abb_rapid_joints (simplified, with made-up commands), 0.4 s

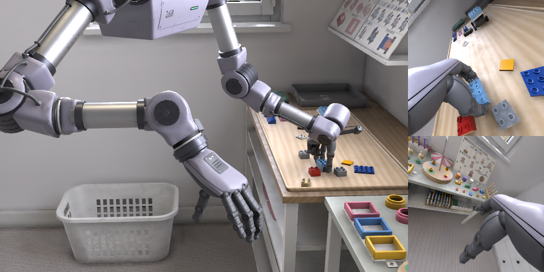R joints -24 51 126 27 -58 32, 397 -406 254, 0 0 -100, 100 0 0, 96, tips 15 -12 123, 26 105 124, 5 106 125, -16 106 122, -40 102 103. L joints 6 13 62 -17 -89 127, 334 486 22, 0 0 -100, 60 -80 0, 58, tips 15 -9 124, 24 -82 125, 5 -82 125, -11 -40 64, -27 -38 57. Torso joints 736. Base. Camera 772 -1194 732, -44 83 -34, 88 47 -1
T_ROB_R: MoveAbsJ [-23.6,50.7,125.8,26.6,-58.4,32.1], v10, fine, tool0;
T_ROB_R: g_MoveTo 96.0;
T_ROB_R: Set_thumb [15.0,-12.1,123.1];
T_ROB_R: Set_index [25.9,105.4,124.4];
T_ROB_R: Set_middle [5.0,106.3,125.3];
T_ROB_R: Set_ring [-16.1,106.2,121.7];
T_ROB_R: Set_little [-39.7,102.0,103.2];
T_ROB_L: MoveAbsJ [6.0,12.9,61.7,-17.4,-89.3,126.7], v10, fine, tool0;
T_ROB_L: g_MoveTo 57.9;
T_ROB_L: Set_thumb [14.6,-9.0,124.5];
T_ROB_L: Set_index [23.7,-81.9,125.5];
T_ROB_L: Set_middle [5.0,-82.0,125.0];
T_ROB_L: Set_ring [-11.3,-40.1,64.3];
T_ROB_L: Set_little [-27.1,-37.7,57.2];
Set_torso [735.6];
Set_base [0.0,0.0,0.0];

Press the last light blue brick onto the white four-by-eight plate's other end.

T_ROB_L: MoveAbsJ [3.7,14.2,71.0,-16.1,-96.0,124.6], v100, fine, tool0;
T_ROB_L: g_MoveTo 42.1;
T_ROB_L: Set_thumb [18.4,-53.4,112.4];
T_ROB_L: Set_index [21.6,-58.6,121.4];
T_ROB_L: Set_middle [5.0,-58.9,118.9];
T_ROB_L: Set_ring [-11.4,-40.1,59.6];
T_ROB_L: Set_little [-27.1,-37.7,54.5];
